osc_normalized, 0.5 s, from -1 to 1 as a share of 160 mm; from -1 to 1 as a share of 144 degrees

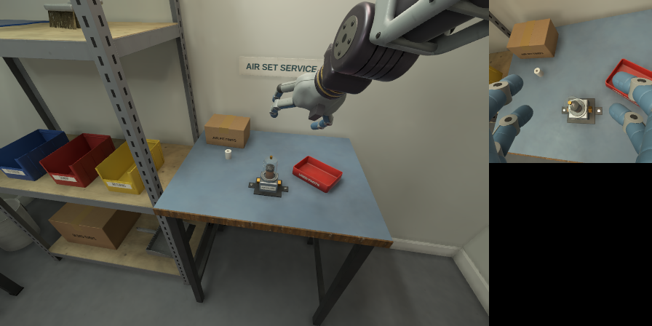R 814 158 289, 69 25 -68, 8 -96 -27, 90, tips 18 -55 147, 18 50 147, -18 50 147, -18 -50 147. Camera 325 204 505, 78 13 -61, 16 -99 0

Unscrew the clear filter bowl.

[0.095, 0.129, -0.149, 0.043, 0.091, -0.051, 0.10, 0.000, 0.084, 0.000, 0.000, -0.096, 0.000, 0.000, -0.096, 0.000, 0.000, 0.096, 0.000]
